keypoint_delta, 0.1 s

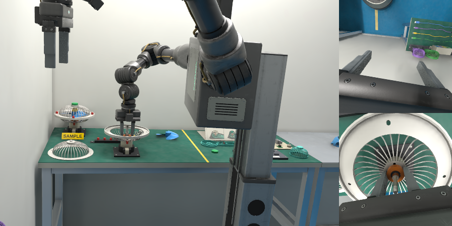R -168 482 1598, 0 100 0, 95 0 31, 38. L -249 76 798, 0 100 0, 6 0 -100, 110. Base. Camera 1368, 2 22 98, 100 -7 0

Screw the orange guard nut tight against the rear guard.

R499500499507500521493500479 L500500500
